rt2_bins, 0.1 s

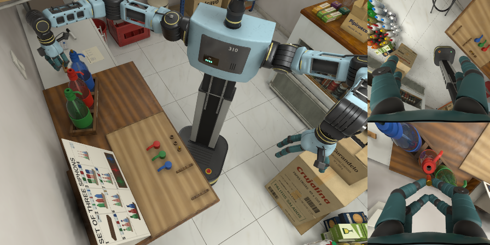R 326 -674 354, 0 0 -100, 26 96 0, 6, tips 18 -11 131, 19 12 131, -19 5 130, -19 -6 130. L 465 345 505, 0 0 -100, 0 -100 0, 112, tips 19 66 131, 19 -66 131, -19 -66 131, -19 66 131. Base. Camera 901 75 1165, -52 -14 -84, -35 94 7

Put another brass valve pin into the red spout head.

0 125 129 124 131 130 128 255 128 128 128 128 128 128 128 128 128 128 128 128 128 128 128 128 128 128 0 128 128 128 128 128 128 128 128 128 128 128 128 128 128 128
